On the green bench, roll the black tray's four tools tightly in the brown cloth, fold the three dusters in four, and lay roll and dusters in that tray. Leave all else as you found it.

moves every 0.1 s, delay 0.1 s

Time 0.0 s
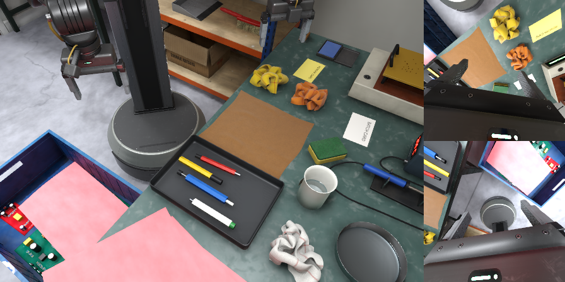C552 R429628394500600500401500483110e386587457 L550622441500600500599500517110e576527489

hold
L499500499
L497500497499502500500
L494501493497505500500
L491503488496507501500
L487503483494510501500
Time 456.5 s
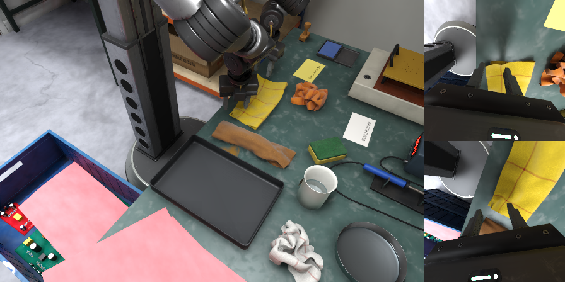C552 R518667423500599515600500504054e498561366 L545669468500600500573500432042e585561500

R499480498502504500500 L504484499500514500500
R498482497502504501500 L504488500500514500500
R498486497503506500500 L504491500500516500500e504494499
R498488496504508499500 L503494499500518500500e502498503
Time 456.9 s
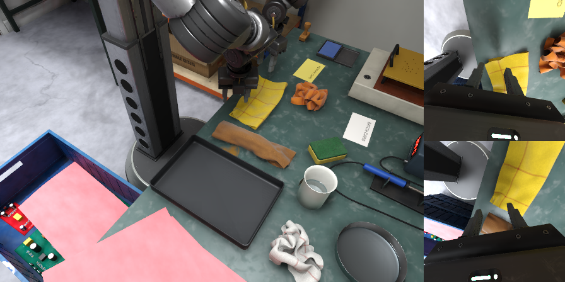C552 R517660422500598518600500499054e497558362 L547664468500600500559500419045e587557499

R498490495504508499500 L503495498500518500500e502497501
R498490493504509499500 L503495499500518500500
R498490493505509498500 L504495498500519500500
R498490492505509498500 L504496498500519500500e502496498
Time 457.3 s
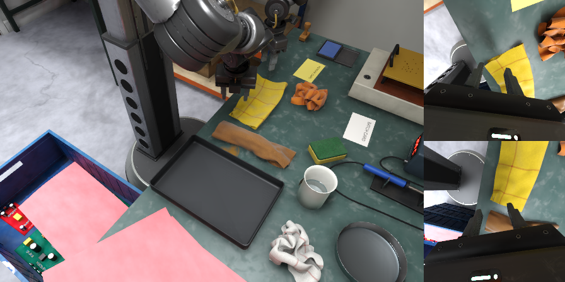C552 R516655419506597524599498484054e490557352 L549662467499600500531500405045e589554499

R498491490505509499500 L505496498500518500500e502497500
R498491489505509499500 L504497499500518500500e502497501
R498492488505509499500 L505497498500519500500e502496499
R497493487505509499497 L505497498500519500500e502495498
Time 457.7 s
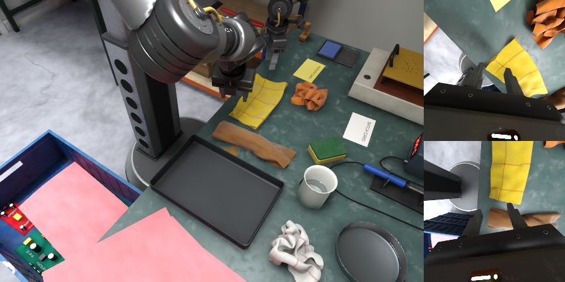C552 R515651414511595530596498471054e482555344 L551660466499600500503500400045e590553499

R497493486505509498500 L504497497500518500500e501498500
R498493484504509498500 L505497497500518500500e501500504
R497494483504508499500 L505498498500518500500
R498495483505508499500 L505499498500518500500
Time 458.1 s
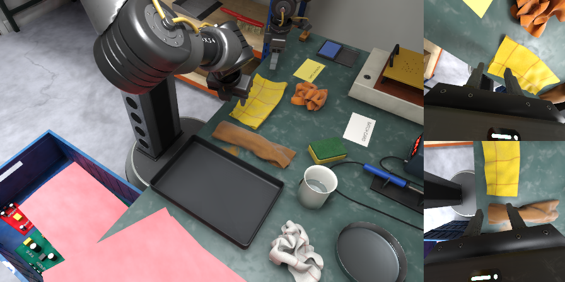C552 R514649409517593533591498459051e475554339 L553659465500600500479500402045e590552499

R497496482505509498500 L505499497500518500500
R497496481504509498500 L505498496500519500500
R497497480504509498500 L505499496499518500500e501497500
R497498480505509499500 L506499497499517500500e500501504
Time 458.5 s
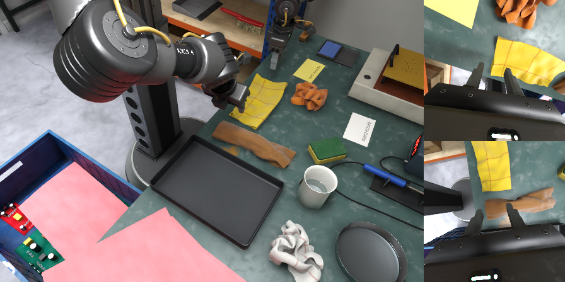C552 R513647399525590537584499446051e461552332 L555659463500600500450500413045e591550497

R498499488 L504500499500510500500e500503504
R500500496 L501500500500504500500
hold
hold
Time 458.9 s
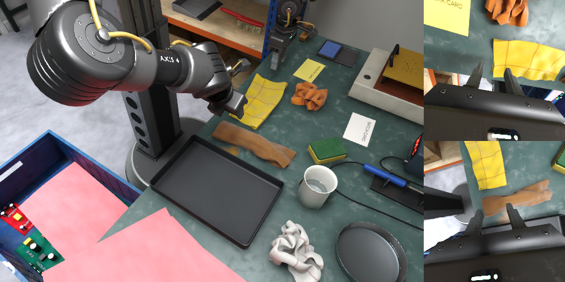C552 R512647396526588538582500443051e458552330 L556659463500600500442500419045e591550498

hold
hold
L499505499499498501497
L499510498498496502496
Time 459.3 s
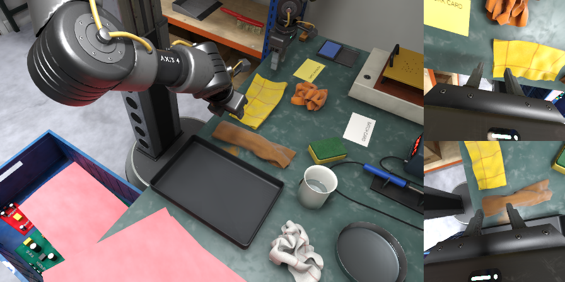C552 R512647396526588538582500443051e458552330 L556659463500600500442500419045e591550498

L499512498497496502500
L500511498496496501496
L499511499497496501500
L499511499497496502500
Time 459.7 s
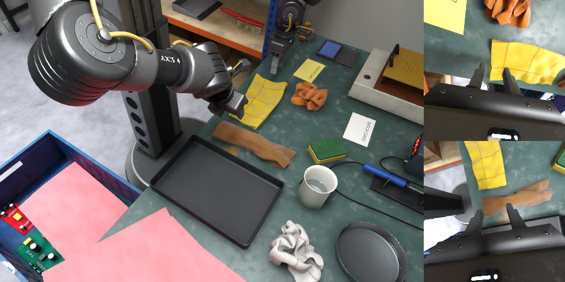C552 R512647396526588538582500443051e458552330 L555665462497600495448494415039e589555502

L499511498497496502500
L499512499497496502500
L500511499
L500511500499499500500
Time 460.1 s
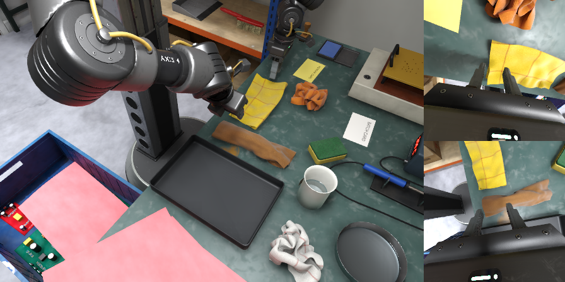C552 R512647396526588538582500443051e458552330 L555670462494599491453490413039e588558505

L500512500
L500512501
L499512500
L499512500
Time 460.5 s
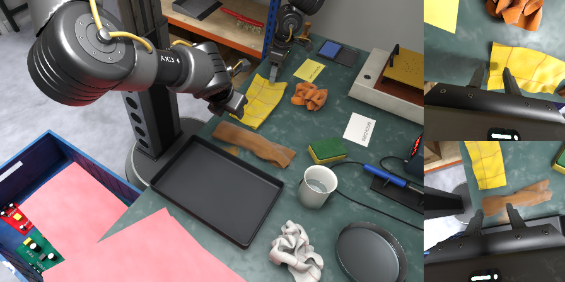C552 R512647396526588538582500443051e458552330 L555675462495599491453490413039e586561504

L500512500
L500511500500500500494
L500507500
L499503498500500500493
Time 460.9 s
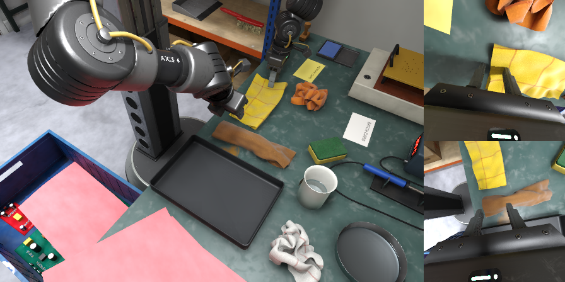C552 R512647396526588538582500443051e458552330 L555679462495600492453490413034e584564504

L498502496499500500494
L498502496499500500493
L498502496499500501496
L497501495499500501494
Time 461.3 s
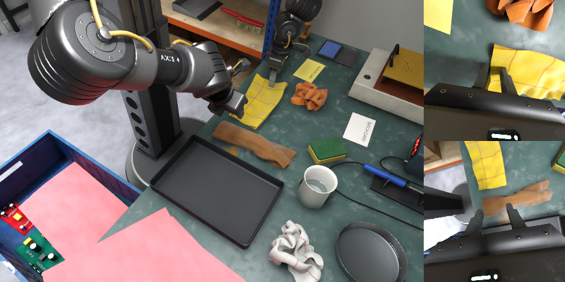C552 R512647396526588538582500443051e458552330 L555679462496600492453491412026e583564503

L496501493
L498501496500500500495
L498502496
L498501498499500501496
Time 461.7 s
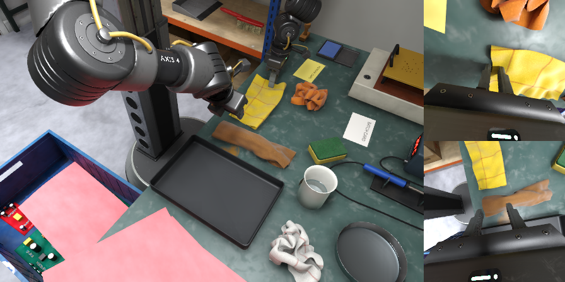C552 R512647396526588538582500443051e458552330 L554679460495600492453491412016e583564502

L498501497
L498502497500500500496
L498502496
L498502496499500500496
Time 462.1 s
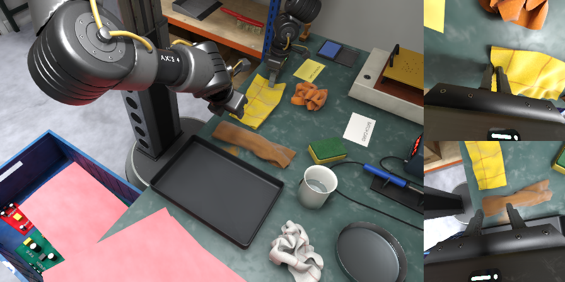C552 R512646396526588538582500443051e458552330 L554679460495600492453491412011e583564502

L498502497
L499502499500500501497
hold
hold
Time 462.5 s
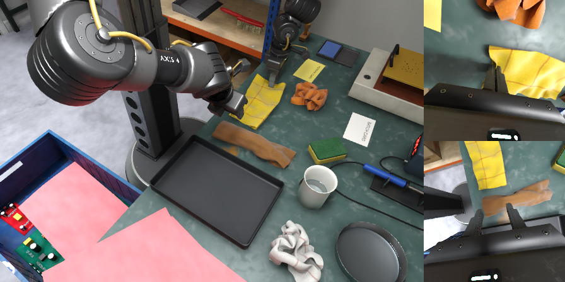C552 R512647396526588538582500443051e458552330 L554679459495599491453490412002e582565501

hold
hold
L500502499499500500504
hold
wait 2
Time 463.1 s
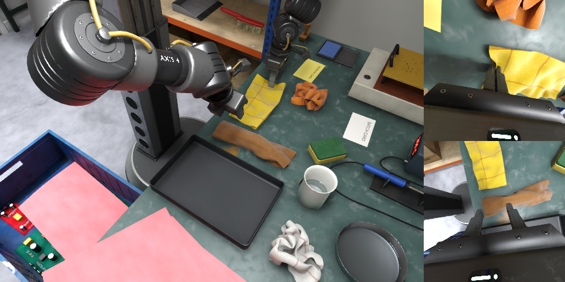C552 R512647396526588538582500443051e458552330 L554679459495599491453489412002e582565502

hold
L500502500498500502510
L501501502495500503520
L503500506494500503500
L503499507494500503507
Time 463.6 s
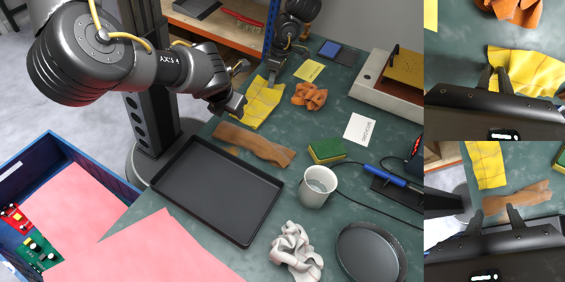C552 R512647396527588539582500443051e458552330 L554679459492599486453484413021e584564506

L503500506498500501500e503496507
L503501506502500499507e501497497
L503501505504500498500
L503502505504500498507
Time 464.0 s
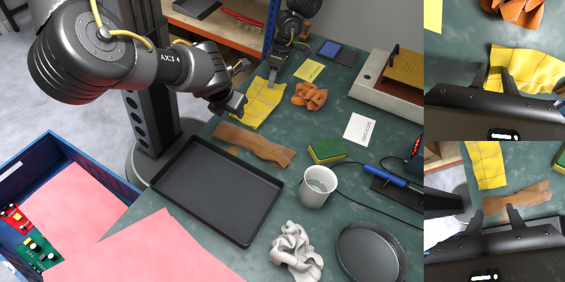C552 R512646396526588538582500443051e458552330 L554678460491598484453482414034e584563506

L502501505504500498500
L503502507504500498500
hold
L502502503502500499500
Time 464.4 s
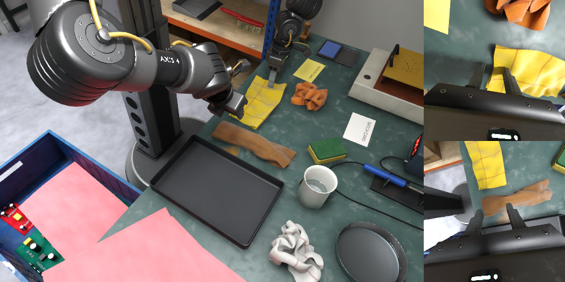C552 R512647396526588538582500443051e458552330 L555679462494599489452488413040e584563505

hold
L501502501500500500495
L500502500
L500502499498500501493
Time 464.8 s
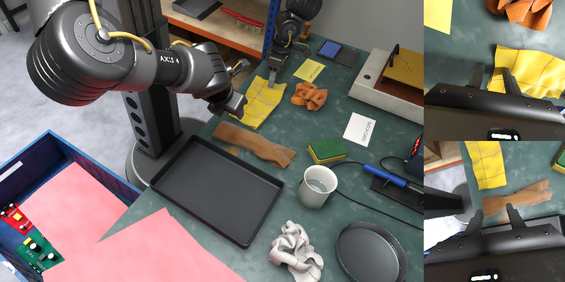C552 R512647396527588538582500443051e458552330 L555679462494599490452489413039e584563504

L498501496497500502495
L497502494496500502493
L496502493496499502494
L498502495496499502494
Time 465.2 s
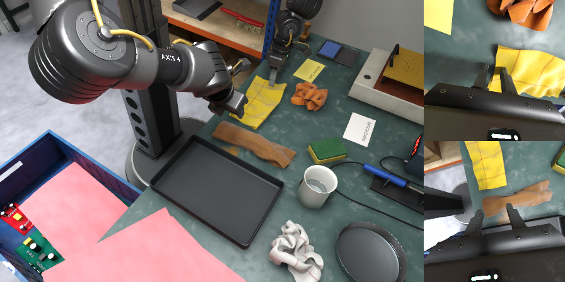C552 R512646396526588538582500443051e458552330 L555679462493599488453486413027e584563506

L497502493495500503500
L498502496495500503495
L498502495494500503500
L497502493493500504495
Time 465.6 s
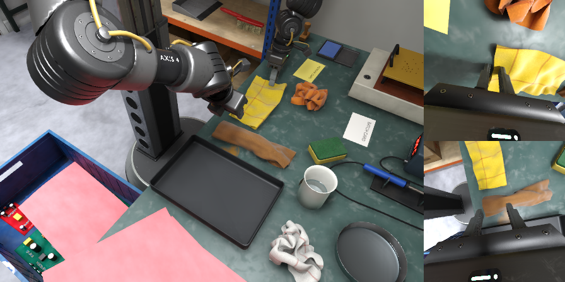C552 R512646397526588538582500443051e458552330 L555679462491598483453481414020e585563509

L496503492492500505500
L497502495492500504497
L497503494492500504500
L496503493493500504496
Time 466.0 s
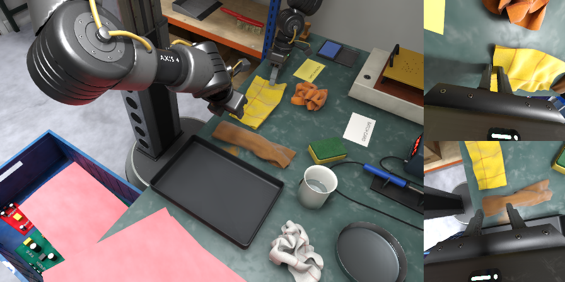C552 R512647396527588538582500443051e458552330 L555678461487596476454472415014e585563513

L496504492
L495504491497500502496
hold
L498503496499500501497
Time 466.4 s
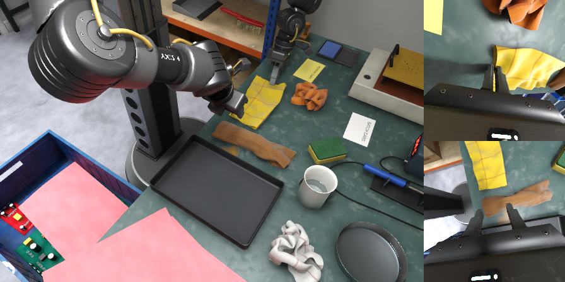C552 R512647396526588538582500443051e458552330 L554679459484594471455467417006e584564515

hold
hold
L499505500500500500500
hold
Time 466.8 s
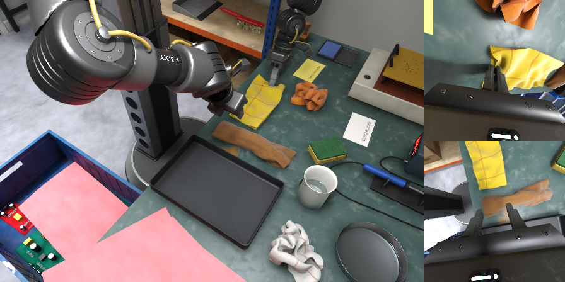C552 R512646396526588538582500443051e458552330 L554678459483594470455465418004e584564515

L499504499500500500504
hold
hold
hold
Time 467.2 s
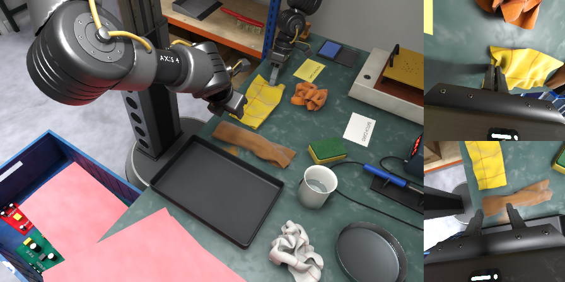C552 R512647396527588538582500443051e458552330 L554678459483594470455465418004e584564515

hold
hold
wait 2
L499500500500500499510
L499497500500500499516
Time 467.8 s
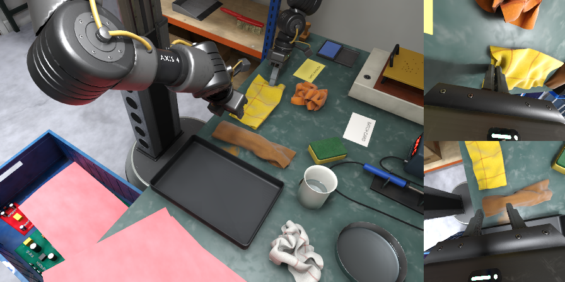C552 R512647396526588538582500443051e458552330 L554678459483594469455465418003e584564515

L500496501501500500500
L501495501501500500525
L501495501
L500495502500500500507
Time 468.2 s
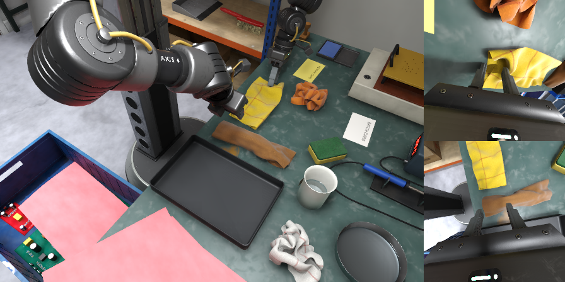C552 R512647396526588538582500443051e458552330 L554676459483594470455466417034e585563515

L500495501502500499500
L501496500505500497506
L500495499507500496500
L500495500509500496507
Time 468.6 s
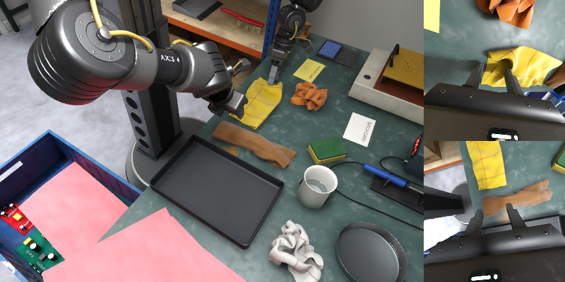C552 R512646396526588538582500443051e458552330 L554674459486596475454471416047e586562514

L500494500509500495500
L500494500509500495506e501495477
L500495501508500496500e500496478
L500496500507500497500
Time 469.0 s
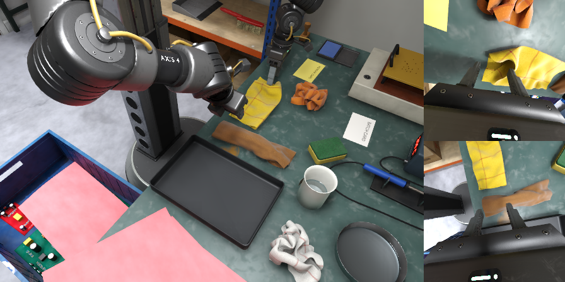C552 R512647396526588538582500443051e458552330 L554672459494599488453487413059e587559504

hold
L500499500
hold
hold
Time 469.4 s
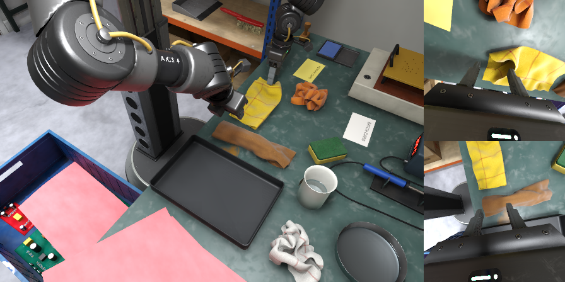C552 R512647396526588538582500443051e458552330 L554671459495600492452490413059e586559502

hold
hold
hold
L499505502502503498500
L498509504505507497500
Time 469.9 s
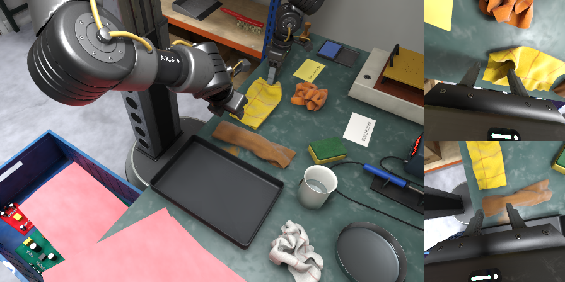C552 R512647396526588538582500443051e458552330 L554671459495600492452490413059e586559501

L498510505506508497500
L498509503505508497500
L499508502503505498500
L499507502
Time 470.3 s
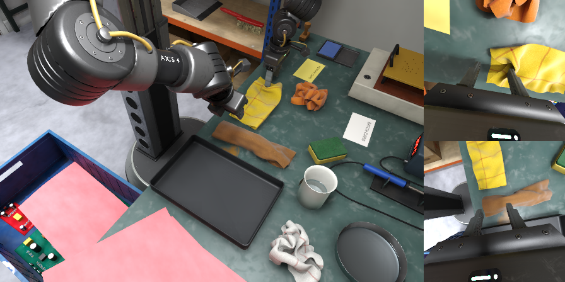C552 R512647396526588538582500443051e458552330 L553675461499600499442499418059e583562495

L500506501
L500505500
L500504500
L500504500
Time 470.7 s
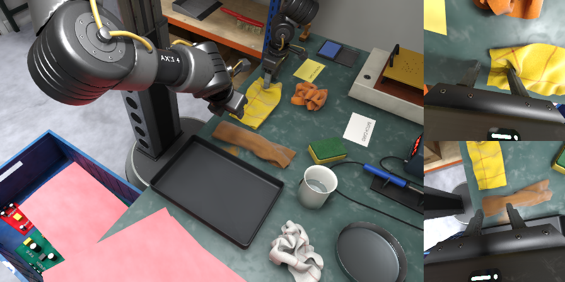C552 R512647396526588538582500443051e458552330 L553678461499600500442499419059e582563495

L500502502
L501500504e500503506
L502500506e500503510
L502500507e500503511
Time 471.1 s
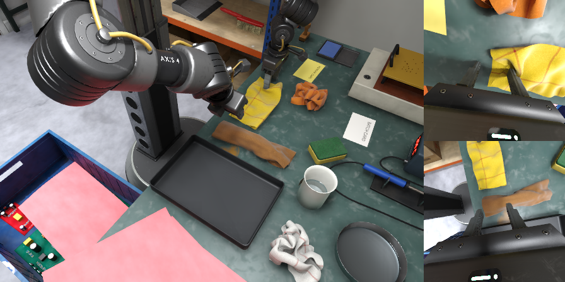C552 R512647396526588538582500443051e458552330 L553679462499600500442500419059e582564497

L503500508e501502510
L502500508
L502500508
L503500509
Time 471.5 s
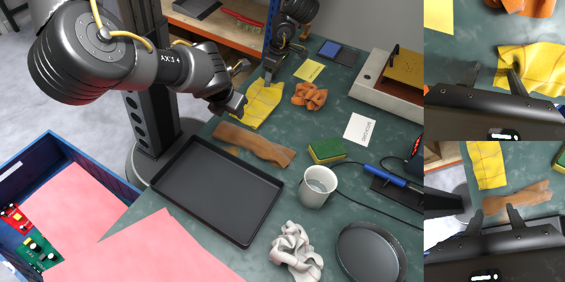C552 R512647396526588538582500443051e458552330 L554679465499600500442499419059e582564500

L503500509
L503500508
L503500508
L502500507
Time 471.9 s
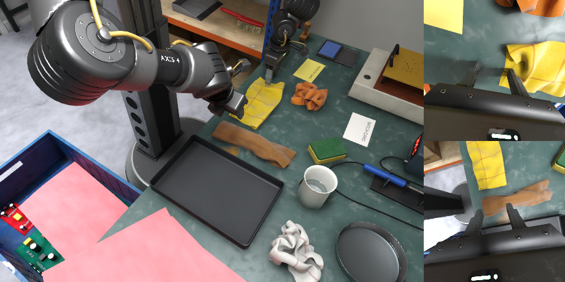C552 R512647396526588538582500443051e458552330 L556679469499600500442499419060e584564504

L502500506
L502499505
L502494503
L502489502
